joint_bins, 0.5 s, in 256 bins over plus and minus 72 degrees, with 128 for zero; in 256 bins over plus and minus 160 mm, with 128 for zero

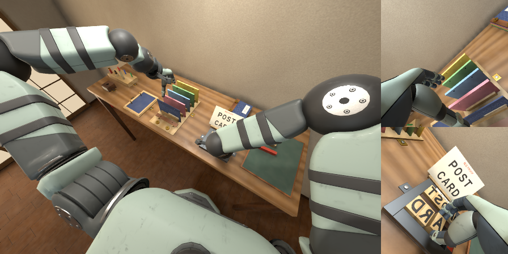R joints 124 -11 55 123 64 16 49, 398 -5 41, -3 3 -100, 98 -18 -4, 30, tips 12 18 105, 20 60 105, 5 60 105, -8 36 47. L joints 152 51 37 114 54 -1 -34, 507 291 205, 0 0 -100, -100 0 0, 81, tips 13 10 103, 18 -89 104, 3 -89 105, -11 -90 102. Torso joints 672. Base. Camera 118 28 592, 50 20 -84, 37 -93 0

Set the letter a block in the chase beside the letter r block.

128 123 128 128 131 131 134 51 127 119 130 128 132 129 128 132 129 128 128 128 128 128 128 128 128 128 128 255 128 128 128 128 128 128 128 128 128 128 128 128 128 128 128 128
